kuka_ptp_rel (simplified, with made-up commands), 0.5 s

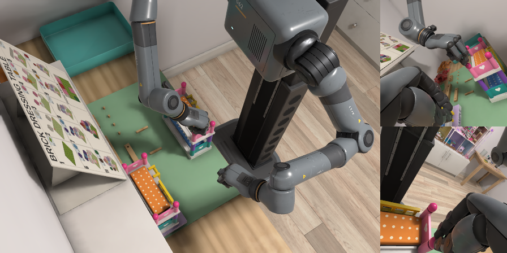R joints 106 22 -125 91 -12 48 59, 352 95 226, 1 0 -100, -89 46 -1, 0, tips 17 39 124, 24 52 125, 6 51 125, -13 40 66. L joints -26 39 26 128 100 -82 -62, 359 311 250, 13 -32 -94, -36 87 -34, 0, tips 17 -42 124, 24 -54 124, 6 -50 124, -13 -41 61. Torso joints 769. Base. Camera 763 646 1415, -29 -41 -86, -87 49 6

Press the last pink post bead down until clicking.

R: PTP_REL {A1 -1.00, A2 -0.72, A3 -0.29, A4 -0.92, A5 -0.12, A6 -0.29, A7 -0.40}
R: SET_thumb({thumb_x 0.3, thumb_y 3.9, thumb_z -2.1})
R: SET_index({index_x -0.5, index_y -4.4, index_z -1.2})
R: SET_middle({middle_x 0.0, middle_y -4.9, middle_z -1.7})
R: SET_ring({ring_x 0.0, ring_y 0.0, ring_z -4.5})
L: PTP_REL {A1 0.08, A2 0.03, A3 -0.05, A4 -0.08, A5 -0.01, A6 0.00, A7 0.01}
